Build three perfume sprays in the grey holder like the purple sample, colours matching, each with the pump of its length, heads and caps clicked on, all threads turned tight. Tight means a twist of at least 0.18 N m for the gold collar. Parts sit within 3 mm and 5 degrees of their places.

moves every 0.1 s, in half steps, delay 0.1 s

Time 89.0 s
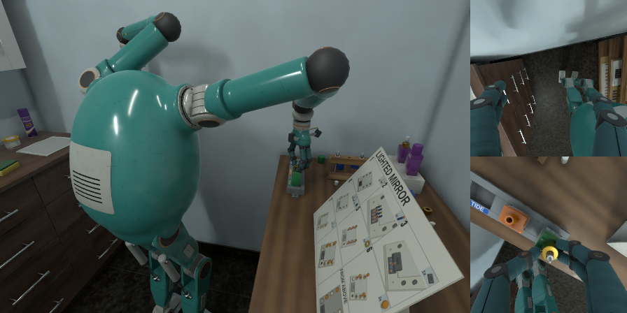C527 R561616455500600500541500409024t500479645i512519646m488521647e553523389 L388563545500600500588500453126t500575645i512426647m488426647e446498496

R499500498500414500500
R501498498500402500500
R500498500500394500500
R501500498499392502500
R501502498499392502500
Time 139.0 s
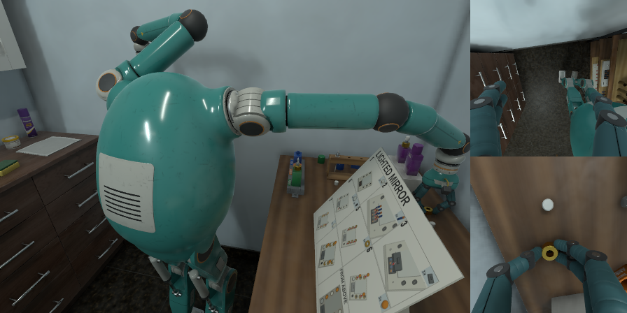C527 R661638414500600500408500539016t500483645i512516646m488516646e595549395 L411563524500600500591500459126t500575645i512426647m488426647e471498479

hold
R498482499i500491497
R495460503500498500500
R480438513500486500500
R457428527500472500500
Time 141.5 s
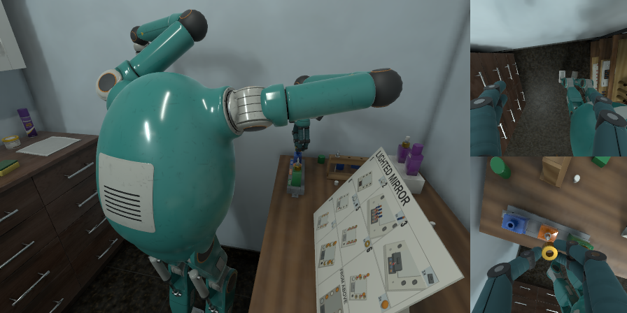C527 R564607475500600499518499402016t500482645i512516646m488516646e595537407 L410563524500600500591500459126t500575645i512426647m488426647e471498479

R500526500
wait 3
R500500500
hold
hold
R502500501
R506502502
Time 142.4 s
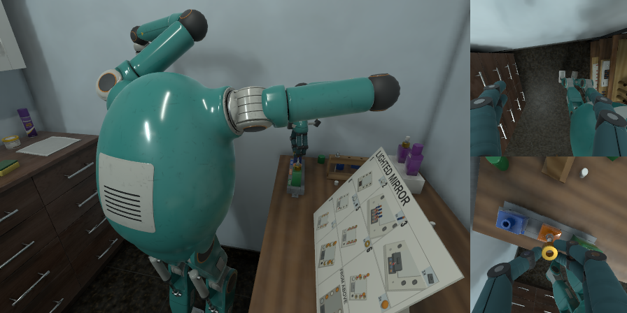C527 R564612476500600500519500402016t500482645i512516646m488516646e595540409 L411563524500600500591500459126t500575645i512426647m488426647e471498479

R508504500
R511506499
R508508500
R504510499
R500510500
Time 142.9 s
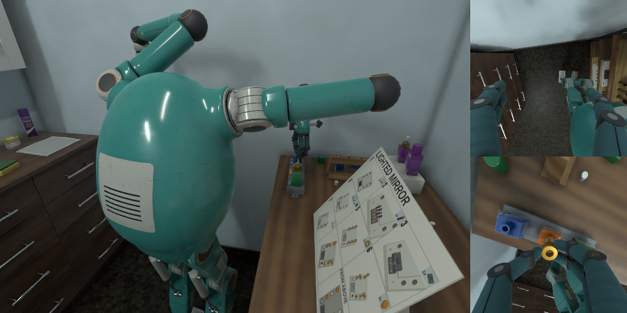C527 R566613476500600500519500402016t500482645i512516646m488516646e595540408 L411563524500600500591500459126t500575645i512426647m488426647e471498479

R500510500
R500512500
R500512500
R500510500
R500510500
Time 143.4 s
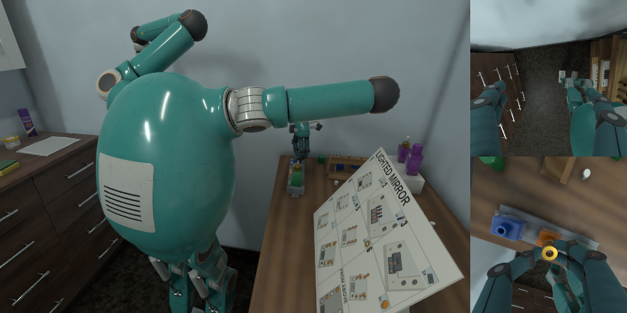C527 R566616476500600500519500402016t500482645i512516646m488516646e595541409 L411563524500600500591500459126t500575645i512426647m488426647e471498479

R500512500
R500512500t500511496m500489496
R500512500
R500512500
R500510500
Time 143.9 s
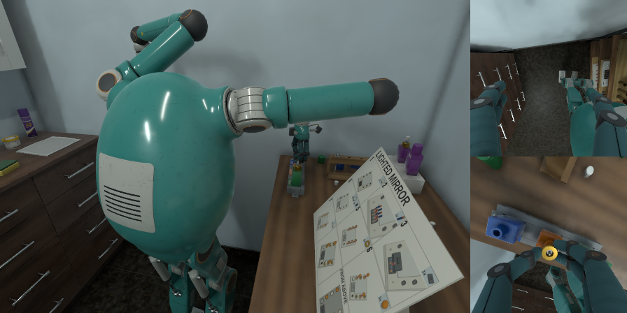C527 R566619476500600500519500402016t500482645i512516646m488516646e596543409 L411563524500600500591500459126t500575645i512426647m488426647e471498479

R500508500
R500508500
R500508500
R500506500
R500506500
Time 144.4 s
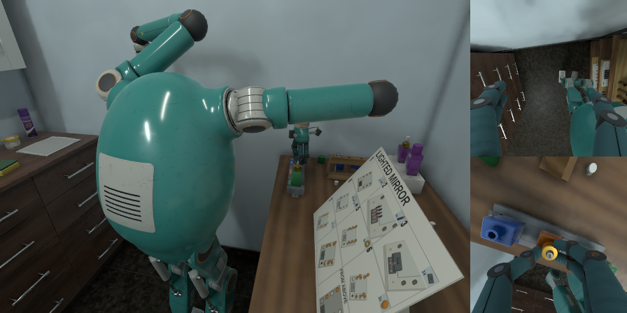C527 R566622476500600500519500402016t500482645i512515646m488516646e596544410 L411563524500600500591500459126t500575645i512426647m488426647e471498479

R500506500
R500500500
hold
hold
hold
hold
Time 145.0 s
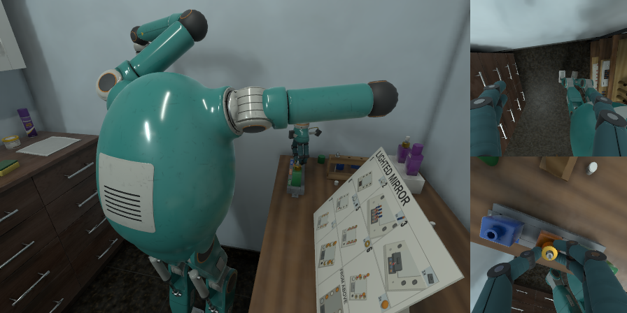C527 R566622476500600500519500402016t500482645i512515646m488516646e596544410 L410563524500600500591500459126t500575645i512426647m488426647e471498479

hold
R500500500500518500500
R502500501500540500500
R502502501500562500500
R502502501500578500500
R500500500500592500500
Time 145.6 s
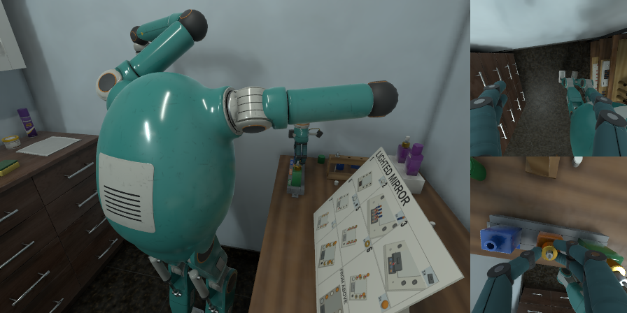C527 R566622476500600500492500400016t500482645i512515646m488516646e596544409 L410563524500600500591500459126t500575645i512426647m488426647e471498479

R499500502501602498500
R501502502501606498500
R500502500500606500500
R500502500500606500500e500496500
R502502501500606500500
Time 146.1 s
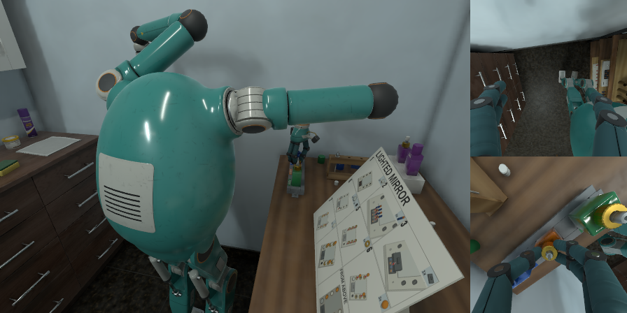C527 R566622476500600500416500445016t500482645i512515646m488516646e596545409 L410563523500600500591500459126t500575645i512426647m488426647e471498479

R501500502500606500500
R499502502500606500500
R500502500500606500500
R500502500500606500500
R500502500499606498500
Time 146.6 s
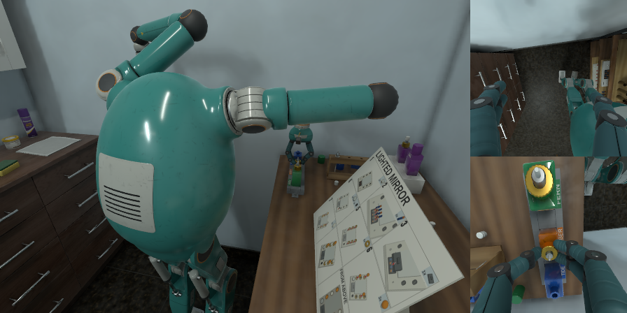C527 R566622476500600500408500539016t500482645i512515646m488516646e596545409 L410563524500600500591500459126t500575645i512426647m488426647e471498479

R500502500499606498500
R500502500500606500500e499496502
R500502500500608500500
R502502501500608500500
R501502502500606500500
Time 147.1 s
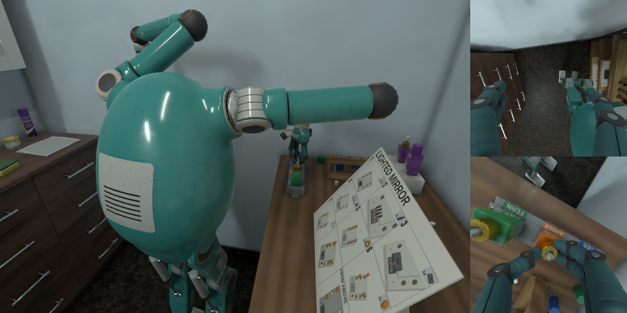C527 R566622475500600500480500598016t500482645i512515646m488516646e596546409 L410563524500600500591500459126t500575645i512426647m488426647e471498479

R502502501501606498500
R500502500501606498500
R500502500500606500500
R501502502500606500500
R501502502500606500500e499498502
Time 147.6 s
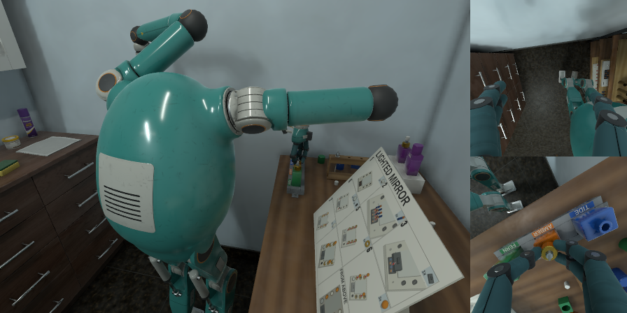C527 R566622475500600500570500571016t500482645i512515646m488516646e596547409 L410563524500600500591500459126t500575645i512426647m488426647e471498479

R501502502501606498500
R502502501501606498500
R500502500500606500500
R500502500500598500500
R500502500500588500500
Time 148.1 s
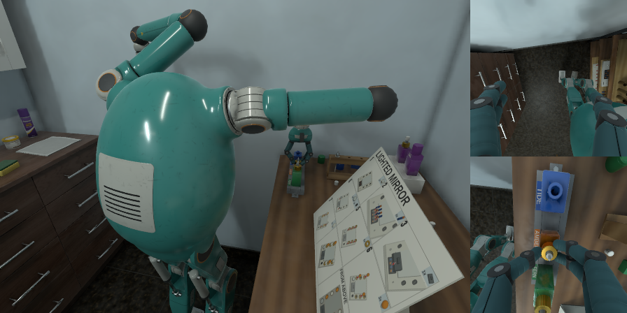C527 R566622476500600500598500482016t500482645i512515646m488516646e596547409 L410563524500600500591500459126t500575645i512426647m488426647e471498479

R500500500500570500500
R500500500500552500500
R501500502500530500500
hold
R500500500
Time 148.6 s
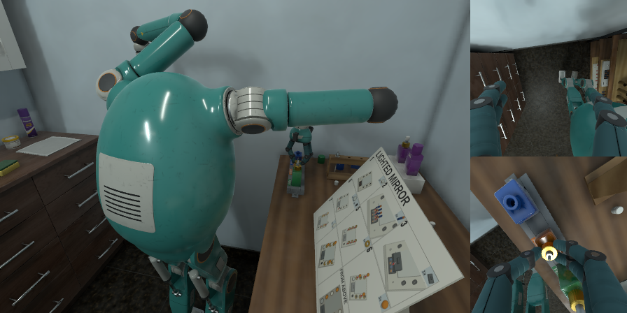C527 R566622476500600500573500431016t500482645i512515646m488516646e596548409 L411563524500600500591500459126t500575645i512426647m488426647e471498479

hold
Rt500509497i500494498m500492497
Rt500503499i500498499m500497499
Rt500499500i500501500m500501500
Rt500498500i500502500m500502500
Rt500497500i500503500m500503500
Ri500503500m500503500
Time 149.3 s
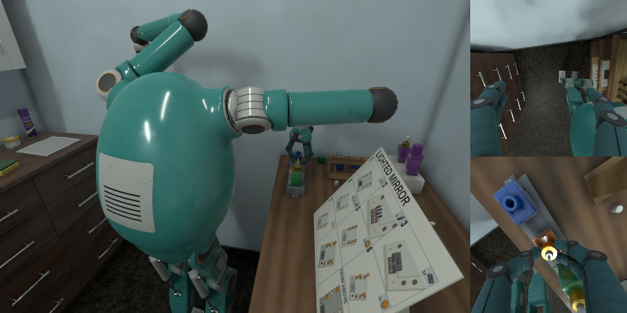C527 R566622476500600500572500431020t500480646i512517646m488518646e596548409 L411563524500600500591500459126t500575645i512426647m488426647e471497479

Rt500498500
Rt500499500i500502500m500502500
R500502500500496500500i500502500e499494504
R500502500500480500500i500502500
R500500500500462500500m500501500
R500500500500440500500
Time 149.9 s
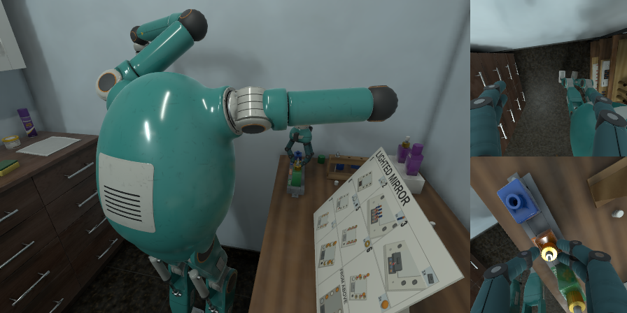C527 R566622476500600500579500439026t500478646i512521646m488521647e596547409 L410563524500600500591500459126t500575645i512426647m488426647e471497479

R500500500500422500500
R500500500500408500500
R498500499500398500500
R498500499500394500500
R501500498499394502500
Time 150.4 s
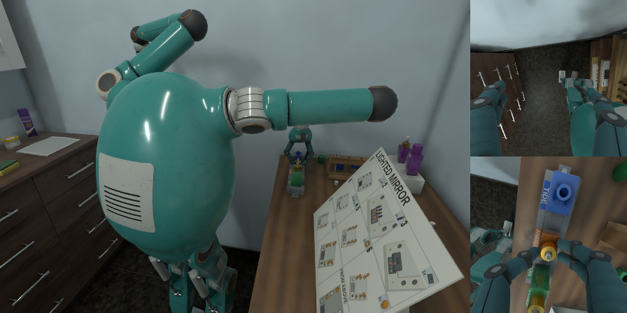C527 R566622476500600500599500513026t500478646i512521646m488521647e596547409 L411563524500600500591500459126t500575645i512426647m488426647e471497479

R501500498499394502500e500492500
R502500501500394500500
R500500500500394500500
R500500500500394500500
R500500500500392500500
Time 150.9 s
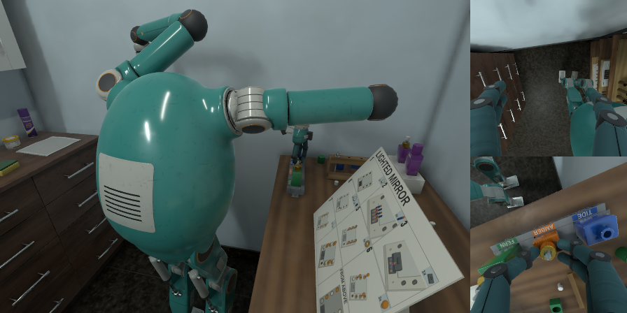C527 R566622476500600500545500590026t500477646i512521646m488521647e596546409 L410563524500600500591500459126t500575645i512426647m488426647e471498479

R500500500499392502500
R500500500499394502500
R502500501500394500500e499492502
R502500501502394501500
R500500500500394500500
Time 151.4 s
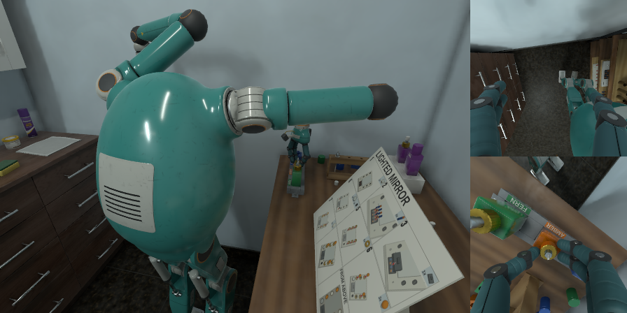C527 R566622476500600500450500587026t500477646i512521646m488521647e596546409 L411563524500600500591500459126t500575645i512426647m488426647e471497479

R500500500500394500500
R499500502500392500500
R500500500499394502500
R500500500499394502500
R500500500500394500500e499492502
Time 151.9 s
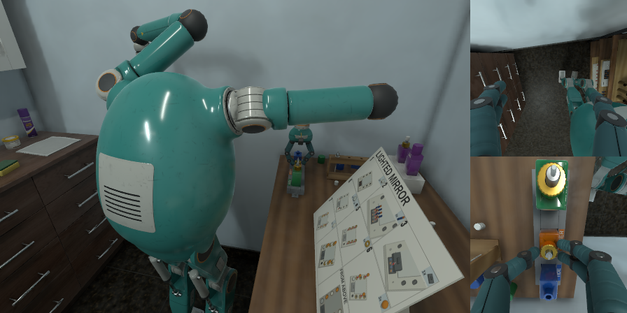C527 R566622476500600500400500507026t500477646i512521646m488521647e596546409 L411563524500600500591500459126t500575645i512426647m488426647e471497479

R500500500500394500500
R499500502500394500500
R500502500500392500500
R500500500502392501500
R500498500499396502500
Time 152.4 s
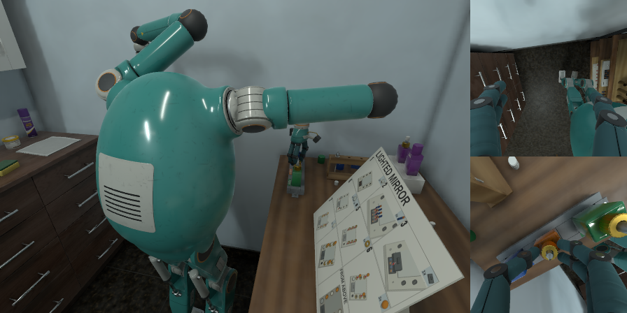C527 R566622476500600500439500421026t500477646i512521646m488521647e596545410 L411563524500600500591500459126t500575645i512426647m488426647e471497479

R500500500500404500500
R499500502500412500500
R500500500500428500500
R500500500500448500500
R500500500500472500500
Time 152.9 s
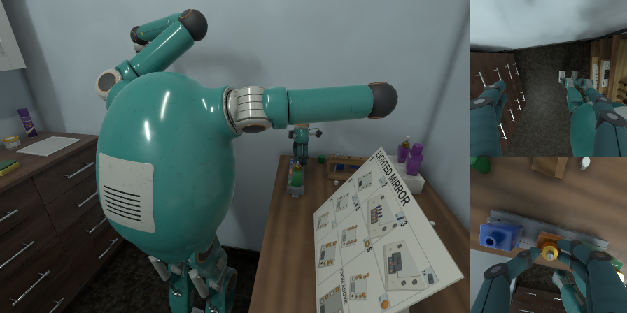C527 R566622476500600500513500401026t500477646i512521646m488521647e596545410 L411563524500600500591500459126t500575645i512426647m488426647e471497479

R500500500500490500500
hold
Rt500504500i500497500m500496500
Rt500505500i500496500m500495500
Rt500505500i500496500m500495500
Rt500504500i500496500m500496500
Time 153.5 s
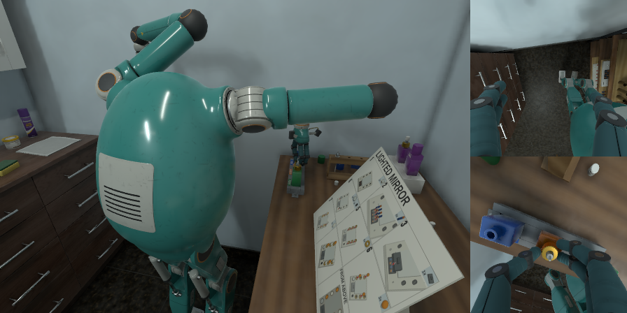C527 R566622476500600500521500402022t500480646i512519646m488519647e596545410 L411563524500600500591500459126t500575645i512426647m488426647e471497479

Rt500505498i500498499m500497499
Rt500509496i500495498m500493497
R500500500500502500500t500512495i500493497m500491496
R500500500500520500500
R500500500500540500500t500509497i500493498m500491497e499494502
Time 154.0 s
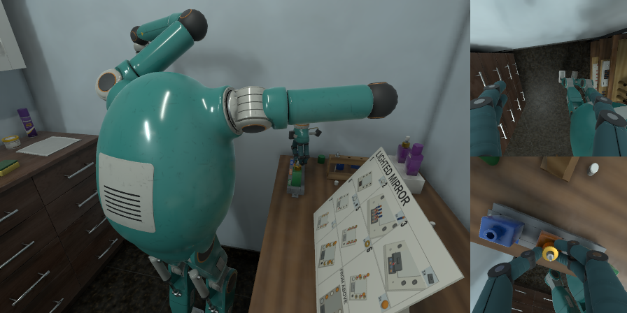C527 R566622476500600500518500402017t500483645i512517646m488518646e596545410 L411563524500600500591500459126t500575645i512426647m488426647e471497479

R500500500500560500500
R500500500500578500500
R500500500500592500500t500510496
R500500500500602500500
R500500500500606500500
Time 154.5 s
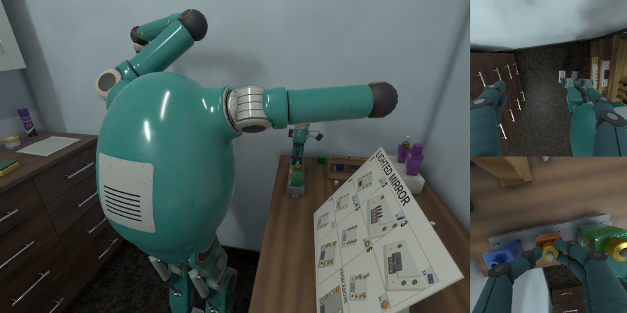C527 R566622476500600500453500412017t500483645i512516646m488517646e596545409 L411563524500600500591500459126t500575645i512426647m488426647e471497479

R500500500500606500500
R500500500501606498500e499496502
R500500500501608498500
R499500502500608500500
R500500500500606500500
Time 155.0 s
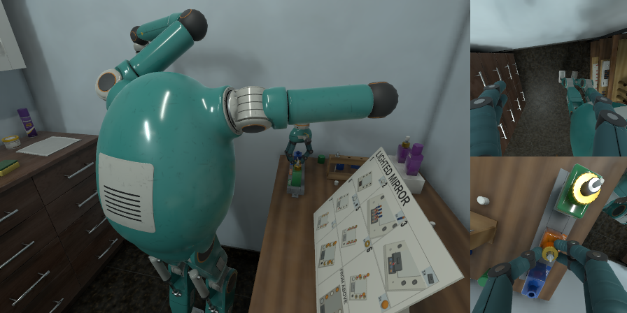C527 R566622476500600500400500490016t500483645i512516646m488517646e596545409 L410563524500600500591500459126t500575645i512426647m488426647e471497479

R500500500500606500500m500491497
R500502500500606500500
R500502500500608500500
R500500500500608500500e499498502
R500502500498606499500t500511496i500493498m500490497
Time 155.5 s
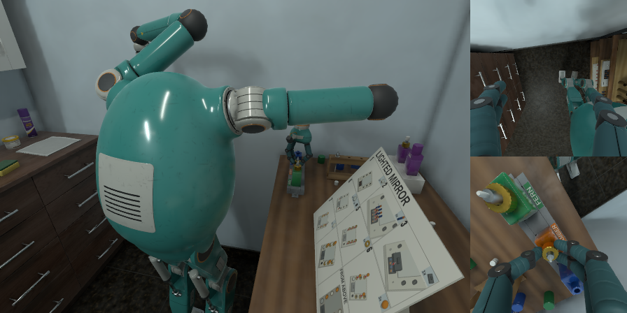C527 R566622475500600500436500577016t500483645i512516646m488517646e596546409 L410563524500600500591500459126t500575645i512426647m488426647e471497479

R502502501500606500500t500509496i500494498m500491497
R501500502501608498500t500510496i500493498
R500502500501608498500t500512496i500492498m500489497
R500502500500606500500t500510496i500494498m500491497
R500500500500606500500e500498500
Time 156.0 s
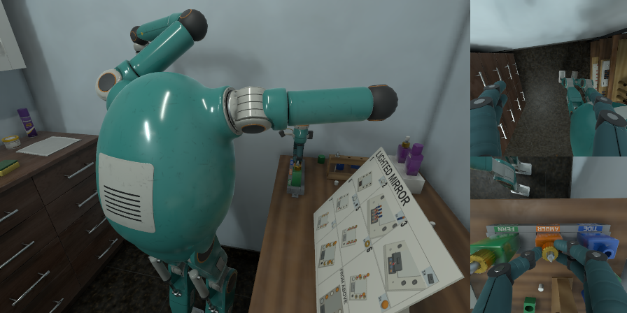C527 R566622475500600500529500596016t500483645i512516646m488517646e596547409 L410563524500600500591500459126t500575645i512426647m488426647e471497479

R501500502500608500500t500512496i500493498m500490497
R501500502500608500500t500510496i500494498m500492497
R500502500500606500500t500510497
R500502500501606498500
R500502500499606498500m500491497
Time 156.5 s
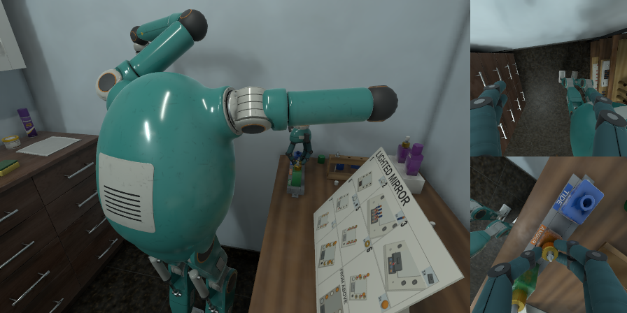C527 R566623476500600500596500529016t500483645i512516646m488517646e596547409 L410563524500600500591500459126t500575645i512426647m488426647e471497479

R500500500500606500500e499498502
R502500501500598500500
R502500501500588500500
R500500500500572500500i500495498m500492497
R500500500500552500500t500509496
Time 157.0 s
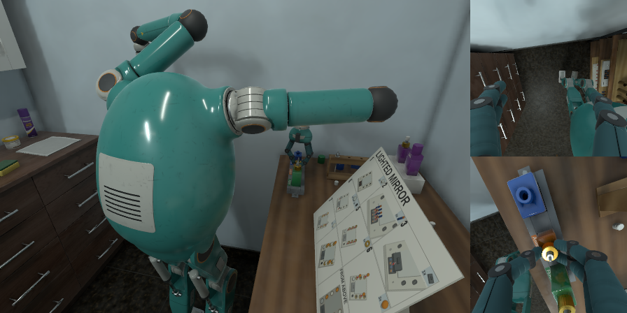C527 R566623476500600500583500445016t500483645i512516646m488517646e596548409 L410563524500600500591500459126t500575645i512426647m488426647e471498479

R500500500500528500500
R500500500500510500500
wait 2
Rt500505498i500497499m500496498
Rt500501500i500500501m500500501
Rt500499500i500502500m500502500
Rt500497500i500503500m500503500
hold
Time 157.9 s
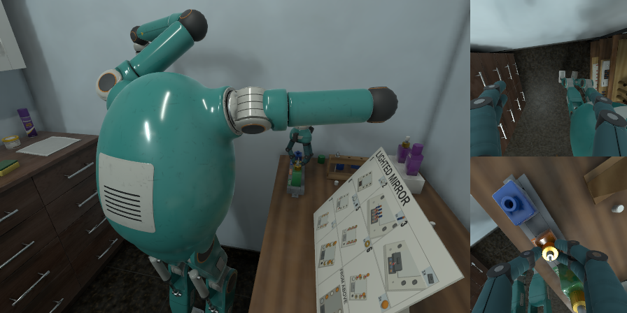C527 R566623476500600500572500431020t500481645i512518646m488519647e596548409 L410563524500600500591500459126t500575645i512426647m488426647e471498479

hold
Rt500499500
hold
R500500500500490500500
R500500500500472500500
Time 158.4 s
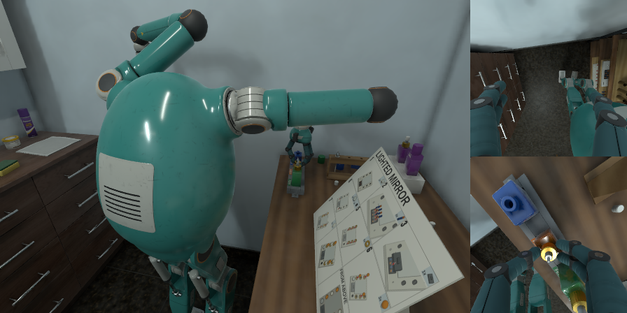C527 R566623476500600500573500431024t500479645i512520646m488521646e596548409 L411563524500600500591500459126t500575645i512426647m488426647e471498479

R500500500500450500500
R500500500500430500500
R500500500500414500500e499494502
R500500500500402500500
R500500500500396500500
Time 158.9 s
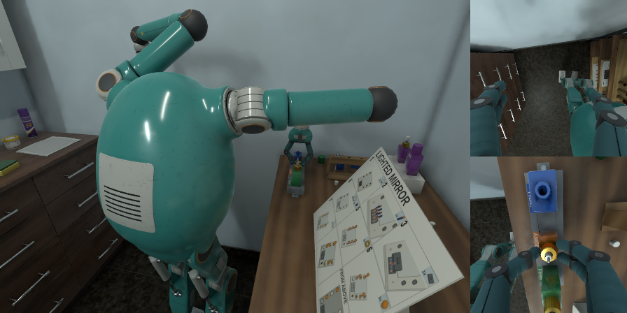C527 R566623476500600500599500484024t500479645i512520646m488521646e596548409 L411563524500600500591500459126t500575645i512426647m488426647e471497479

R499502498500394500500
R501500498499394502500
R500500500499394502500
R500500500500394500500e499492502
R500500500500392500500
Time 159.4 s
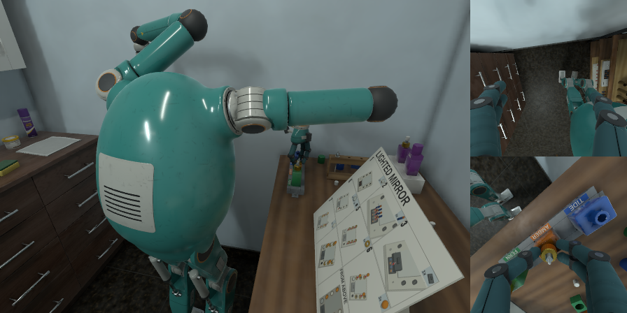C527 R566623476500600500569500572024t500479645i512520646m488521646e596547409 L411563524500600500591500459126t500575645i512426647m488426647e471497479

R502498501500392500500
R501502498499394502500
R502500501501394502500
R502500501500394500500
R502500501500394500500
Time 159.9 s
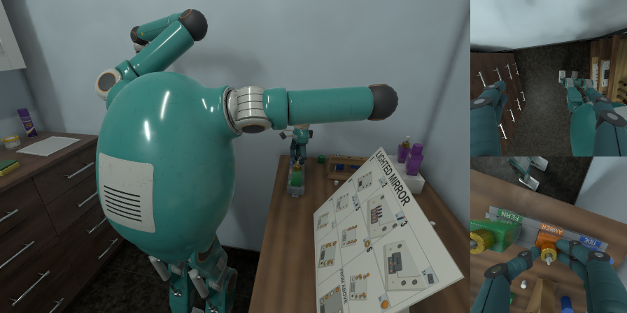C527 R566623476500600500478500598024t500479645i512520646m488521646e596546409 L411563524500600500591500459126t500575645i512426647m488426647e471497479

R500500500500394500500
R500500500500394500500t500499500i500501500e501492502
R500500500500392500500
R499500502499392502500
R499496502501394502500
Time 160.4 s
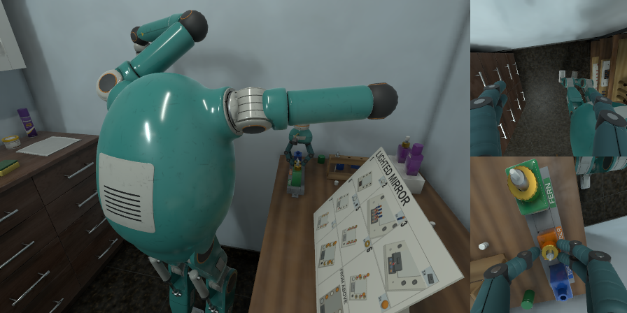C527 R566623476500600500407500536025t500478645i512520646m488521646e596546409 L411563524500600500591500459126t500575645i512426647m488426647e471498479

R500500500500394500500i500501500m500501500
R500502500500394500500
R500500500500394500500
R500500500500394500500
R500500500500392500500e499492502
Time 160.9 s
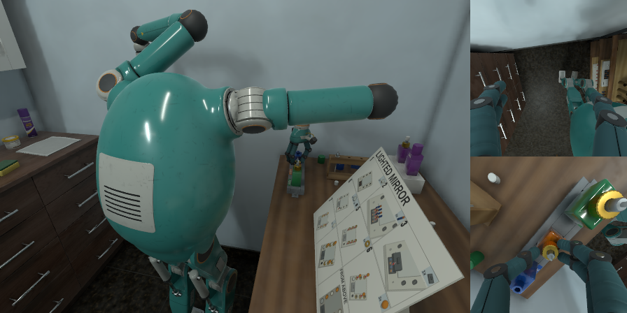C527 R566623476500600500418500443026t500478645i512521646m488522646e596546409 L411563524500600500591500459126t500575645i512426647m488426647e471498479

R500500500499392502500
R499500502500398500500
R498502499500408500500
R498500499500422500500
R500500500499438502500
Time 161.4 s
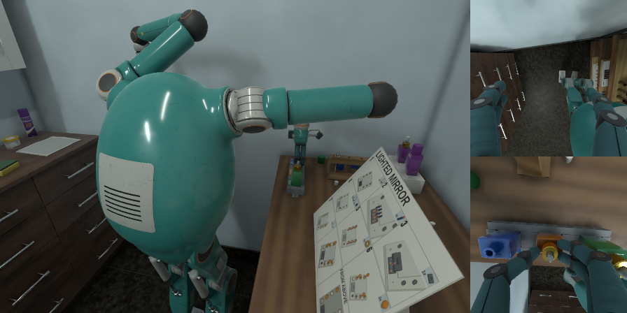C527 R566623476500600500495500400026t500478645i512521646m488522646e596545410 L411563524500600500591500459126t500575645i512426647m488426647e471498479

R500500500500458500500
hold
R500500500500496500500
hold
Rt500505500i500496500m500495500
hold
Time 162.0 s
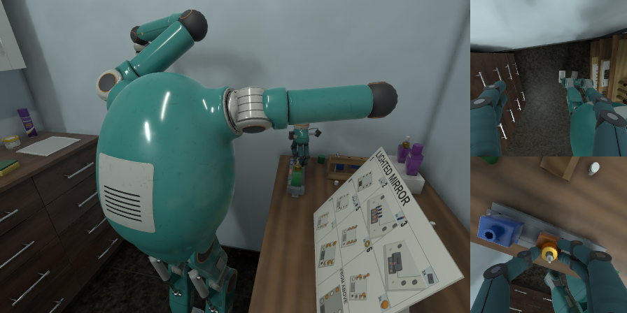C527 R566623476500600500520500402026t500478645i512521646m488522646e596545410 L411563524500600500591500459126t500575645i512426647m488426647e471498479

Ri500496500
Rt500501500i500501500m500499500
Rt500505498i500498499m500496498
Rt500509496i500494498m500492497
Rt500513495i500491497m500490496
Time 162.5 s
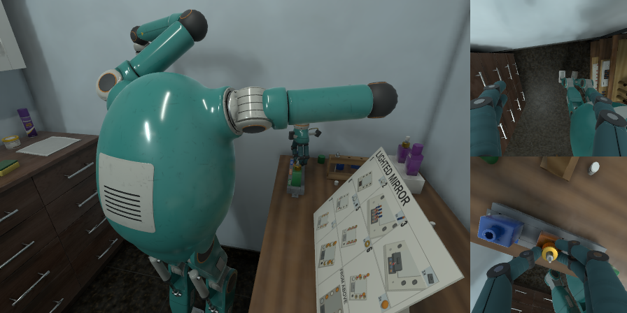C527 R566623476500600500520500402020t500481645i512518646m488519647e596545410 L411563524500600500591500459126t500575645i512426647m488426647e471498479

Rm500490496
R500498500502510501500t500510496i500494498m500491497
R500498500500528500500t500508497
R500500500500550500500
R500500500500570500500
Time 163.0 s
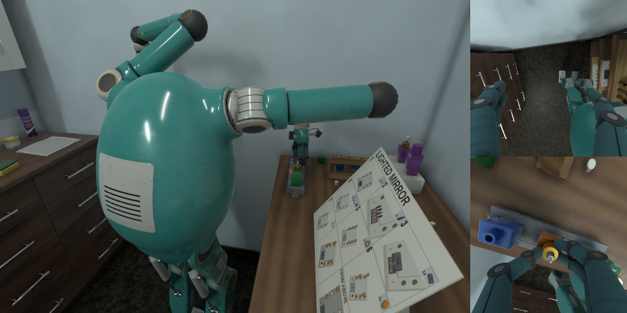C527 R566623476500600500511500401016t500483645i512516646m488518646e596545410 L411563524500600500591500459126t500575645i512426647m488426647e471498479

R500500500500586500500
R500500500500598500500e499496502
R500500500500604500500
R500500500500606500500
R500500500498608499500
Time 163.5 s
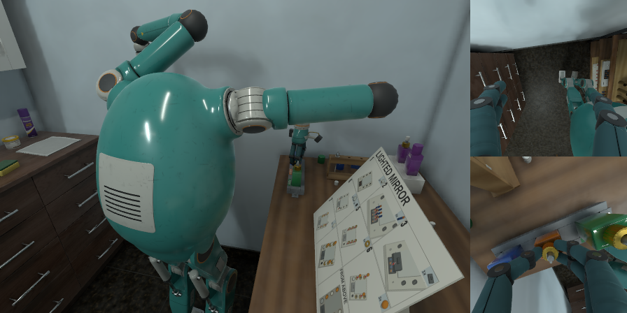C527 R566623476500600500437500423017t500483645i512516645m488518646e596545409 L411563524500600500591500459126t500575645i512426647m488426647e471498479

R500500500499608498500
R500500500501606498500
R500500500500606500500
R502500501500608500500e500496500
R501500502500606500500
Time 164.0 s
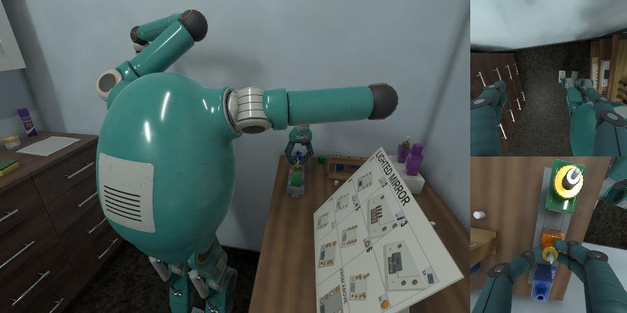C527 R566623475500600500400500510017t500483645i512516645m488518646e596546409 L410563524500600500591500459126t500575645i512426647m488426647e471498479

R499500502500606500500
R498502499500608500500
R500502500501608498500
R500500500501606498500t500509497
R500502500500606500500t500511496i500493498m500490497
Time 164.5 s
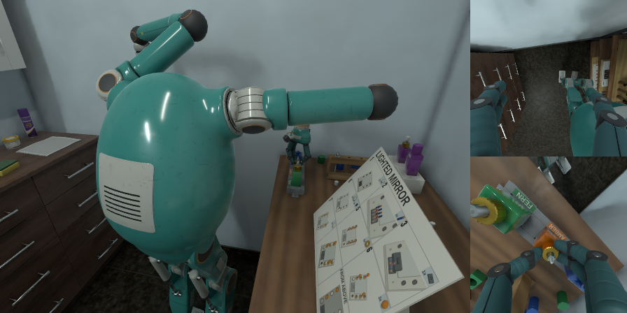C527 R566623476500600500453500588016t500483645i512516645m488518646e596546409 L410563524500600500591500459126t500575645i512426647m488426647e471498479

R500502500500606500500t500509497i500495499e499498502
R502500501500608500500
R502500501500608500500t500511496i500493498
R502502501500606500500t500509497i500495498m500492497
R500502500500606500500
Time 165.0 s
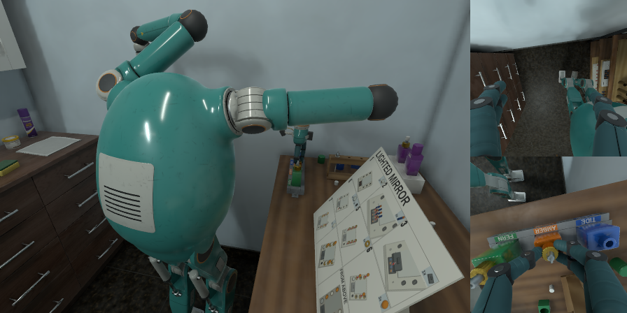C527 R566623476500600500548500588016t500483645i512516646m488518646e596547409 L410563524500600500591500459126t500575645i512426647m488426647e471498479

R499500502501608498500i500495498m500491497
R499500502499606498500m500492498
R500500500500606500500e500496500
R500500500500608500500m500492497
R500500500500602500500
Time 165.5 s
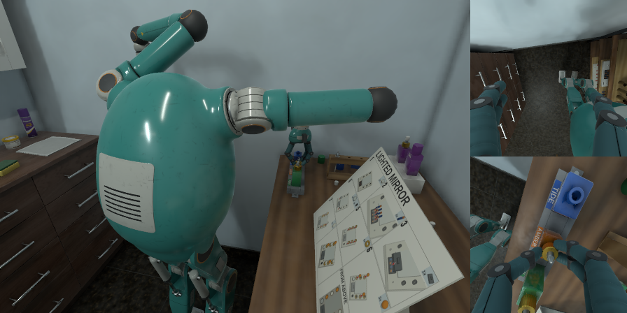C527 R566623476500600500600500510017t500483645i512516646m488518647e596547409 L411563524500600500591500459126t500575645i512426647m488426647e471498479

R500500500500594500500
R500500500500580500500
R500500500500562500500
R500500500500540500500
R500500500499518498500
